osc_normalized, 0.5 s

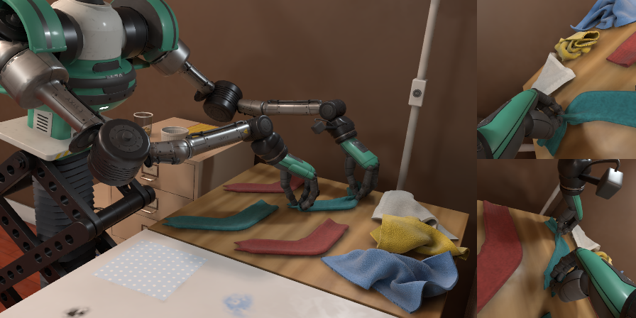R 529 180 193, 8 5 -100, 81 58 9, 3, tips 15 41 123, 21 58 125, 4 59 125, -12 56 122, -28 58 109. L 642 315 195, 0 0 -100, -97 24 0, 0, tips 19 -49 121, 27 -58 126, 4 -53 124, -13 -50 122, -27 -52 109. Base. Camera 832 -882 670, -38 87 -33, 90 42 7

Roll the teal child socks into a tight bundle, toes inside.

[0.003, -0.001, 0.000, 0.000, 0.000, 0.000, 1.00, 0.009, 0.076, -0.027, -0.001, -0.045, -0.017, 0.000, -0.030, -0.009, 0.000, -0.009, 0.000, -0.002, -0.010, 0.000, 0.000, 0.000, 0.000, 0.000, 0.000, 0.000, 1.00, 0.000, 0.000, 0.000, 0.000, 0.000, 0.000, 0.000, 0.000, 0.000, 0.000, 0.000, 0.000, 0.000, 0.000, 0.000, 0.000, 0.000, 0.000]
